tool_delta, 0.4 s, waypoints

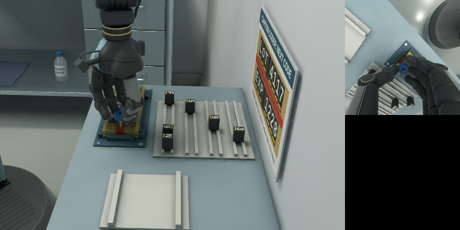R -106 497 837, 0 100 0, -63 0 77, 22, tips 0 -21 175, 30 17 176, 0 24 178, -30 17 177. Base. Camera 572, 1 52 85, 100 -2 0

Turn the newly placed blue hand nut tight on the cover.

R500500499500500582486t500505499i500500501m500493498r500500500 B499500500
